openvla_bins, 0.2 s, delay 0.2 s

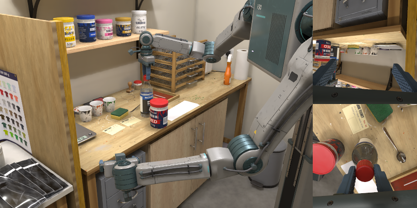R -55 -154 1552, 0 92 39, -48 -35 81, 33. L -142 210 1028, -25 -2 97, -96 8 -25, 107. Camera 1511, 1 -92 -39

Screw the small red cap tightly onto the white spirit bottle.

129 128 128 128 128 128 0 128 128 128 128 128 128 247
